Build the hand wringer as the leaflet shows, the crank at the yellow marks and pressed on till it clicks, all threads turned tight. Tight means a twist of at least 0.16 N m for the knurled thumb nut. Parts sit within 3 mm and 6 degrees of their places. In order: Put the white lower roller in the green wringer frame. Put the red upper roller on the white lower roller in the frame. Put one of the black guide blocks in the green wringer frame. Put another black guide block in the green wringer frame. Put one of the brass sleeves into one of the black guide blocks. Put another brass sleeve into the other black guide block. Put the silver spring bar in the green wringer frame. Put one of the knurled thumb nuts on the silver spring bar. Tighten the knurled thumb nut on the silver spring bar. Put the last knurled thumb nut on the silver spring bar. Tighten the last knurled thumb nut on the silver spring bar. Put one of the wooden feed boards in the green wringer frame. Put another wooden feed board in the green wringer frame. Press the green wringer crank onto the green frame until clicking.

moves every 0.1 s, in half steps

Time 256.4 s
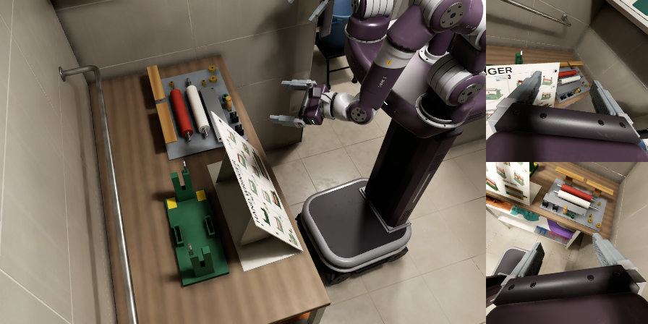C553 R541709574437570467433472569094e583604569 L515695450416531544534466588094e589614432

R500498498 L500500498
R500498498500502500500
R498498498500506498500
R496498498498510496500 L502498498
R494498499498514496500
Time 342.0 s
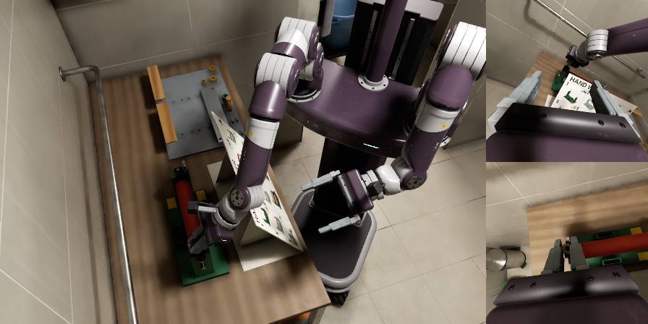C553 R461742365441579483471499596017e512649423 L530707372407531479468466589094e600626409

hold
hold
R504502506
R506506510498500498500
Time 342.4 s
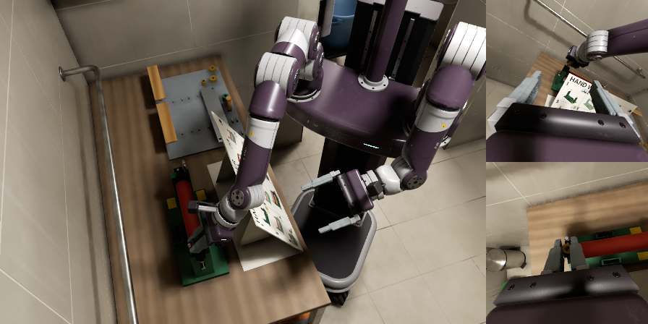C553 R461743366441579483471500596017e512649423 L530707372407531479468466589094e600626409

hold
R502502504
R500504500
R500506500
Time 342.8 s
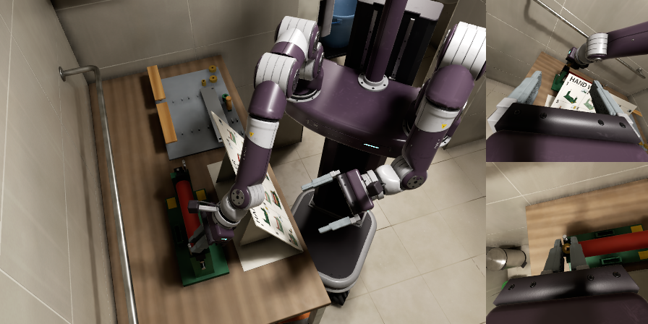C553 R461744367441579482471500596017e512650423 L530707372407531479468466589094e600626409

R500508502
R502510502
R502510502
R502510502
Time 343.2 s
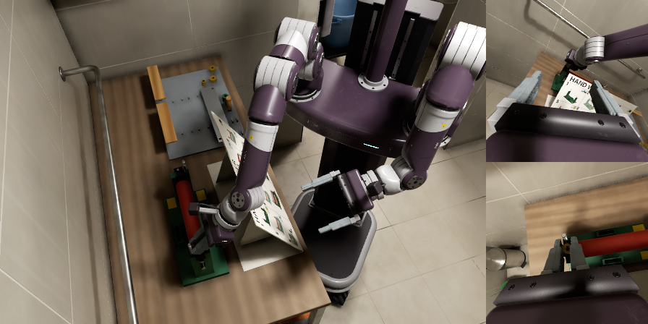C553 R461746366441579482471500596017e511651423 L530707372407531479468466589094e600626409

R502508502
R502506502
hold
hold
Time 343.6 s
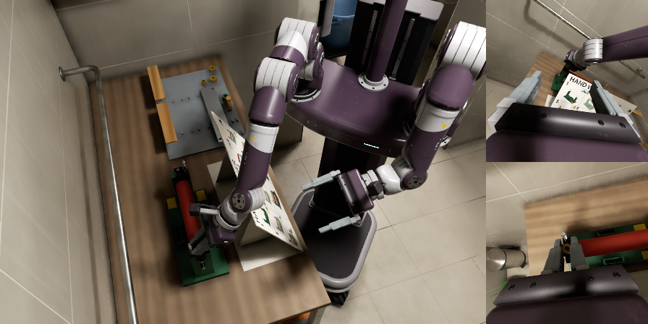C553 R461747367441579482471500596017e511652422 L530707372407531479468466589094e600626409

hold
R500504502500500500515
hold
hold
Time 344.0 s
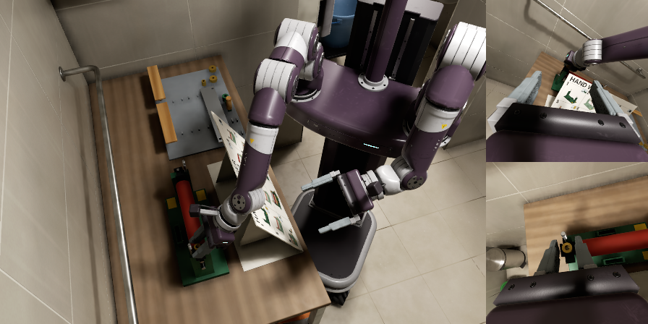C553 R461748366441579482471500596032e511653422 L530707372407531479468466589094e600627409

hold
hold
hold
R506484504
R510472504
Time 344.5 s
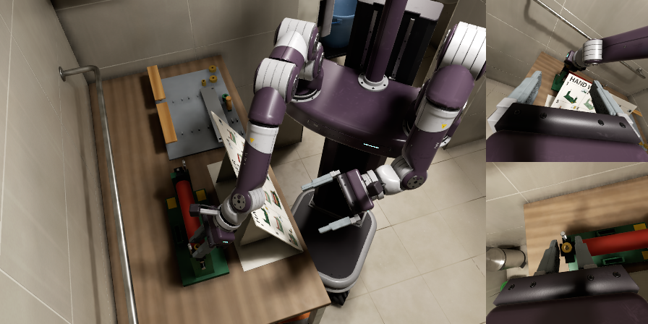C553 R462747367441579482471500596032e512652423 L530707372407531479468466589094e600626409

R514464506
R514464508
R508468512500502500500
R498476518
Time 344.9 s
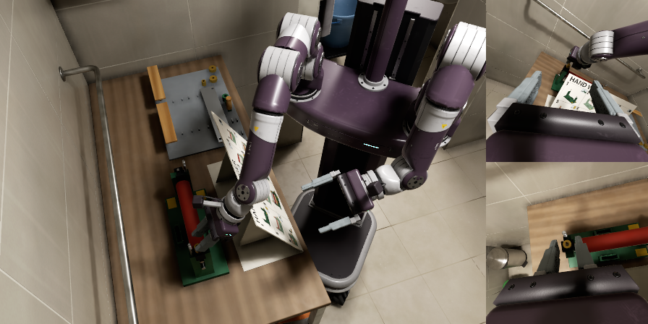C553 R464740368441579482472501596032e514646425 L530707372407531479468466589094e600626409

R484488528502504500500
R474496536502508500500
R464500544500510502500
R458502550500510502500
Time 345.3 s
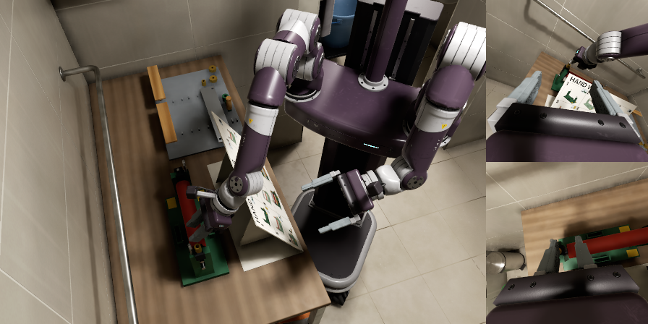C553 R459739375440579485476500597032e511644428 L530707372407531479468466589094e600627409

R456504556500510502500
R458502554500510502500
R458504556500510502500
R458502556500512500500
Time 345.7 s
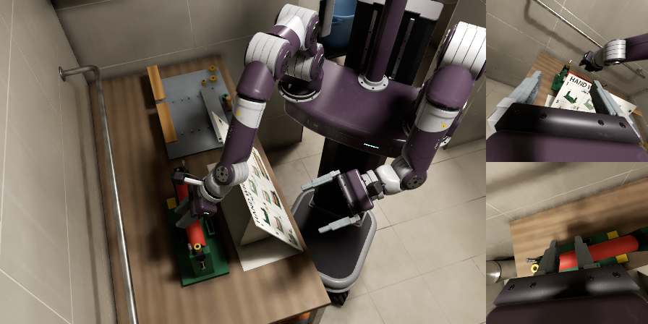C553 R449740386438578489483500599032e507644433 L530707372407531479468466589094e600627409

R460504558500512500500
R458504558500512502500
R454504564500512502500
R452504570502514502500
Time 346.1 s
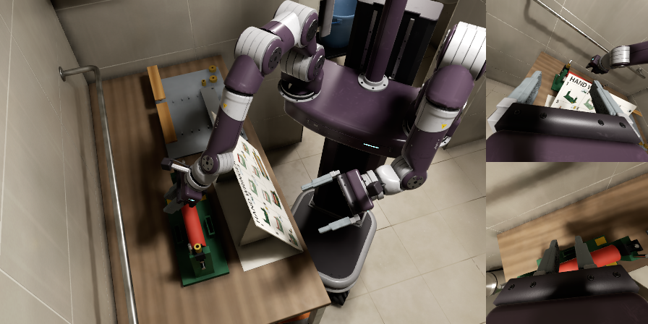C553 R440741398437578495492500600032e501644438 L530707372407531479468466589094e600627409

R448506580502516502500
R442506590500516502500
R442508598500518502500
R444508600500518502500
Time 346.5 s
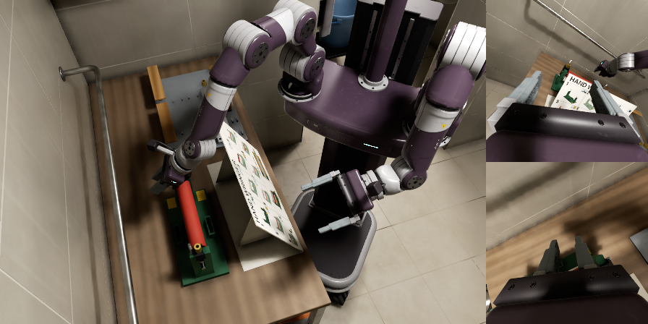C553 R427743416437577502504500600032e495645445 L530707372407531479468466589094e600627409

R448508602500518502500
R450508604500520502500
R456508606502520500500
R460510608502520500500
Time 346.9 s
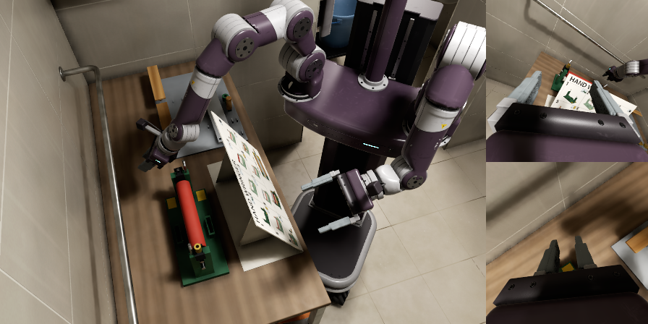C553 R416746438438577511517500599032e488646454 L530707372407531479468466589094e600627409

R466510610500518500500
R472510612500518500500
R478508614500518500500
R486510614500520500500
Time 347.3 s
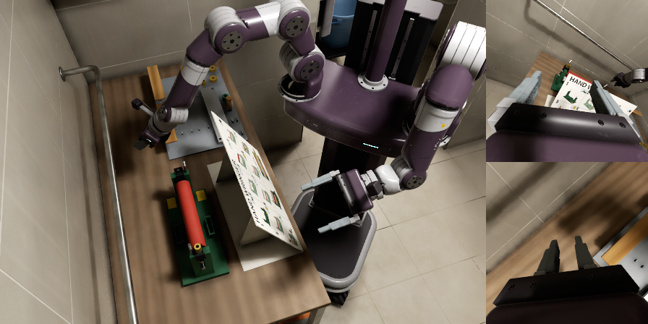C553 R409749461440578519530500595032e483648465 L530707372407531479468466589094e600627409

R496510614500520498500
R506512616500518498500
R516512616500518498500
R522512616500520498500
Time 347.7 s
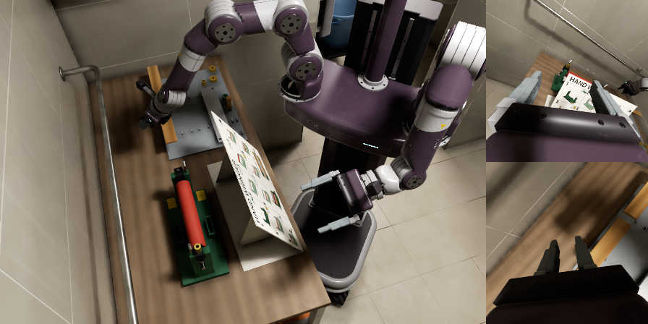C553 R408751482444579525541500591032e481650476 L530707372407532479468466589094e600627409

R530512612498520496500
R536514610498522496500
R542516610498522496500
R546516608498520496500
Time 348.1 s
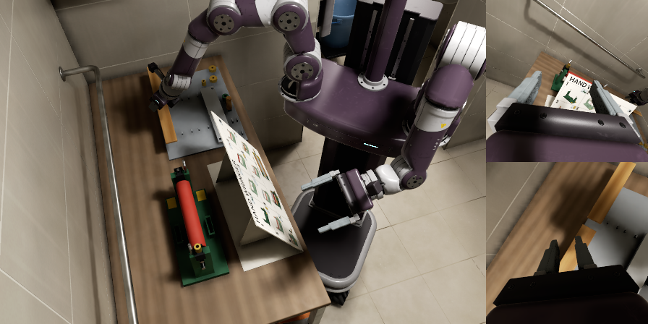C553 R415755508451581532556501583032e483651487 L530707373407531479468466589094e600627409

R550514606498520496500
R554514604498520496500
R558516602496522494500
R562516598496522494500
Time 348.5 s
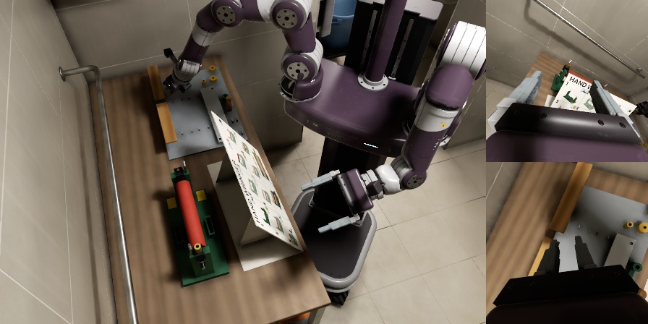C553 R426759530459584536567501574032e486652498 L530707373407531479468466589094e600627409

R564516596496520494500
R566516596496520494500
R570516594496520494500
R572516590498520496500
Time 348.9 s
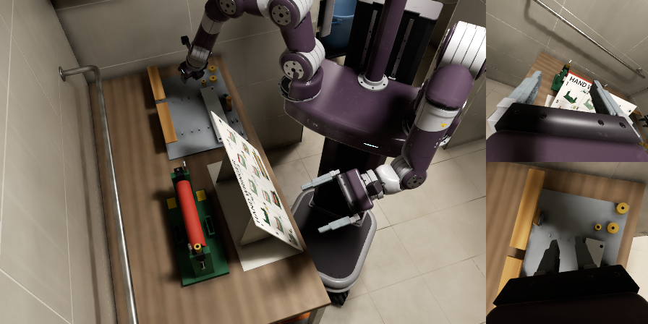C553 R437762548466586538576501565032e490654510 L530707373407531479468466589094e600627409

R566516584498520496500
R558518574498518496500
R540520554498512496500
R520522534
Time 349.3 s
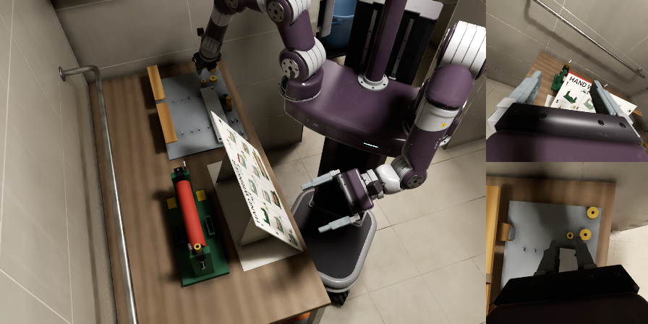C553 R450767566474588540584500554032e493657520 L530707373407531479468466589094e600627409

R506532520500502498500
R498542512
R494544510
R494536508
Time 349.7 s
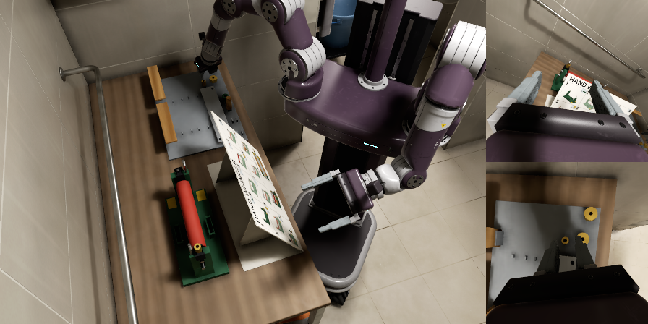C553 R450775570475589539584499554032e491665523 L530707373407531479468466589094e600627409

R496520504
R500506500
hold
hold
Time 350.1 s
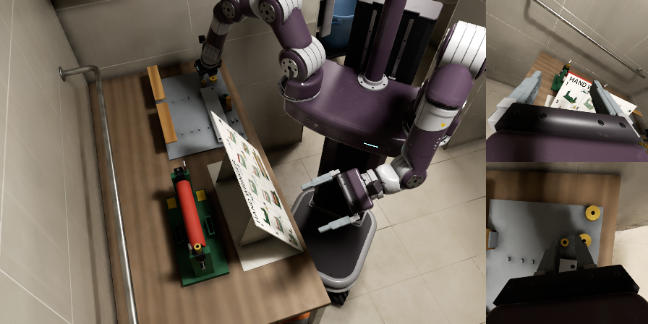C553 R449778570475588540584499554032e491668524 L530707373407531479468466589094e600627409

hold
hold
R500498498
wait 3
R496508498
